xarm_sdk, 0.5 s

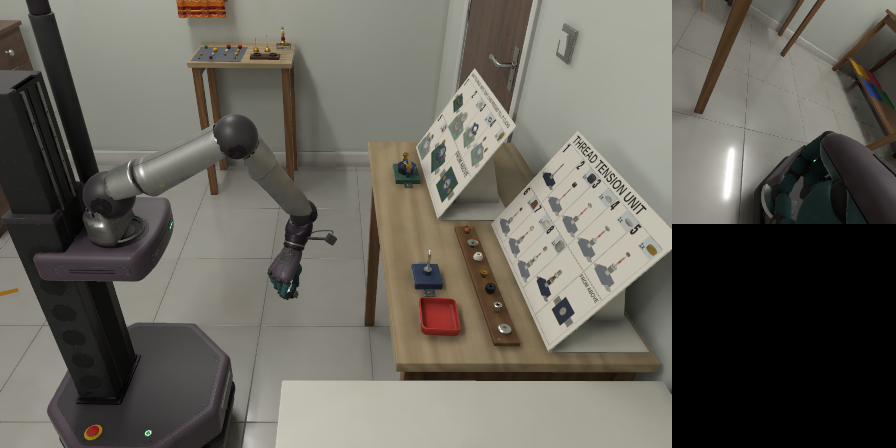R 473 37 582, 1 0 -100, -44 -90 0, 0, tips 18 38 106, 19 53 108, 7 45 64, -10 42 57, -22 41 52. Base. Camera 603 -1032 1563, 0 82 -57, 100 1 1
arm.set_servo_cartesian([473.1, 37.0, 581.7, -179.9, -0.3, -26.2])
arm.set_gripper_position(0)
arm.move_thumb(17.8, 37.5, 106.1)
arm.move_index(18.9, 53.1, 108.1)
arm.move_middle(6.8, 44.7, 64.4)
arm.move_ring(-10.2, 42.1, 57.1)
arm.move_little(-21.9, 40.9, 51.8)
base.move(0.0, 0.0, 0.0)

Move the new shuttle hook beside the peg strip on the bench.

arm.set_servo_cartesian([473.1, 36.4, 641.8, -179.9, -0.3, -26.3])
arm.move_thumb(18.3, 41.0, 104.7)
arm.move_index(19.6, 49.2, 106.0)
arm.move_middle(6.8, 44.8, 64.3)
arm.move_ring(-10.5, 41.4, 57.8)
arm.move_little(-21.6, 40.9, 51.7)
base.move(0.1, 0.0, 0.0)
